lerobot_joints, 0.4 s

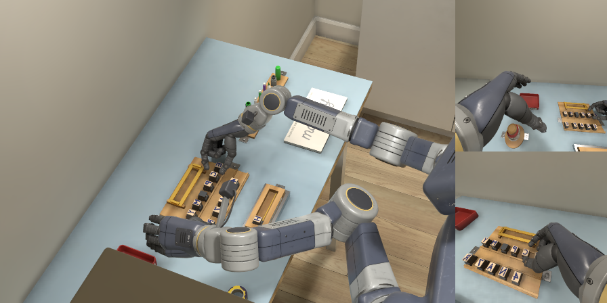R joints 24 62 -45 44 75 -58 1, 701 -138 45, -8 60 -80, 99 14 0, 14, tips 15 26 124, 16 68 126, 6 44 74, -10 40 66, -22 40 60. L joints -45 87 62 109 -43 -92 -10, 559 173 291, 39 -51 -77, -87 -47 -13, 96, tips 15 12 123, 21 -106 124, 4 -106 125, -13 -107 122, -28 -104 102. Torso joints 495. Camera -46 810 1545, 38 -52 -77, -84 -53 -6
{"right_j1.pos": 24.2, "right_j2.pos": 61.8, "right_j3.pos": -45.2, "right_j4.pos": 43.8, "right_j5.pos": 75.3, "right_j6.pos": -58.5, "right_j7.pos": 1.2, "right_grip.pos": 15, "right_thumb_x.pos": 15.0, "right_thumb_y.pos": 26.4, "right_thumb_z.pos": 124.0, "right_index_x.pos": 15.7, "right_index_y.pos": 68.0, "right_index_z.pos": 125.8, "right_middle_x.pos": 6.4, "right_middle_y.pos": 43.7, "right_middle_z.pos": 74.0, "right_ring_x.pos": -10.1, "right_ring_y.pos": 40.0, "right_ring_z.pos": 66.2, "right_little_x.pos": -21.8, "right_little_y.pos": 39.5, "right_little_z.pos": 59.6, "left_j1.pos": -45.2, "left_j2.pos": 87.4, "left_j3.pos": 61.7, "left_j4.pos": 109.5, "left_j5.pos": -43.2, "left_j6.pos": -92.1, "left_j7.pos": -10.4, "left_grip.pos": 100, "left_thumb_x.pos": 15.0, "left_thumb_y.pos": 12.0, "left_thumb_z.pos": 123.1, "left_index_x.pos": 21.1, "left_index_y.pos": -105.6, "left_index_z.pos": 124.2, "left_middle_x.pos": 4.0, "left_middle_y.pos": -106.2, "left_middle_z.pos": 125.3, "left_ring_x.pos": -12.6, "left_ring_y.pos": -106.9, "left_ring_z.pos": 121.5, "left_little_x.pos": -28.2, "left_little_y.pos": -104.4, "left_little_z.pos": 102.2, "t1.pos": 494.6}

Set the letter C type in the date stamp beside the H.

{"right_j1.pos": 23.7, "right_j2.pos": 60.4, "right_j3.pos": -45.4, "right_j4.pos": 44.2, "right_j5.pos": 74.4, "right_j6.pos": -56.9, "right_j7.pos": 1.8, "right_grip.pos": 5, "right_thumb_x.pos": 15.1, "right_thumb_y.pos": 32.2, "right_thumb_z.pos": 124.0, "right_index_x.pos": 15.4, "right_index_y.pos": 59.7, "right_index_z.pos": 125.1, "right_middle_x.pos": 6.4, "right_middle_y.pos": 43.8, "right_middle_z.pos": 74.2, "right_ring_x.pos": -10.2, "right_ring_y.pos": 39.9, "right_ring_z.pos": 66.1, "right_little_x.pos": -21.6, "right_little_y.pos": 39.5, "right_little_z.pos": 59.7, "left_j1.pos": -45.2, "left_j2.pos": 87.4, "left_j3.pos": 61.7, "left_j4.pos": 109.5, "left_j5.pos": -43.2, "left_j6.pos": -92.1, "left_j7.pos": -10.4, "left_grip.pos": 100, "left_thumb_x.pos": 15.0, "left_thumb_y.pos": 11.9, "left_thumb_z.pos": 123.1, "left_index_x.pos": 21.1, "left_index_y.pos": -105.6, "left_index_z.pos": 124.2, "left_middle_x.pos": 4.0, "left_middle_y.pos": -106.2, "left_middle_z.pos": 125.3, "left_ring_x.pos": -12.6, "left_ring_y.pos": -106.9, "left_ring_z.pos": 121.5, "left_little_x.pos": -28.2, "left_little_y.pos": -104.4, "left_little_z.pos": 102.2, "t1.pos": 494.6}
